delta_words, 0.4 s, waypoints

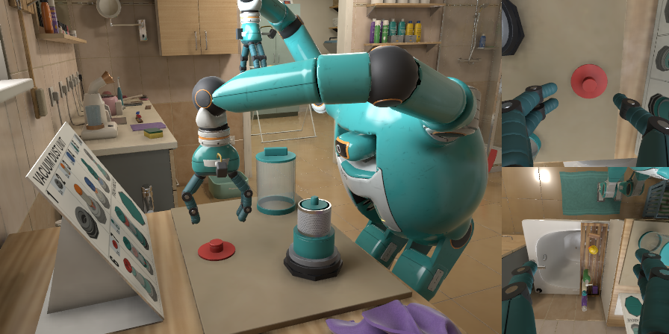R 0 81 1240, 0 100 0, 40 0 -92, 126, tips 0 -75 146, 12 74 147, -12 74 147. L -73 320 714, 0 100 1, -98 0 -18, 74, tips 0 46 145, 12 -45 146, -12 -45 146. Base. Camera 417, -1 30 95, 100 3 0

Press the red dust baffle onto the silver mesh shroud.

R right 0 L left 9 down 17 away 4 ccw 1 tipleft 1 open 1t500500500i500500500m500500500 B500500500
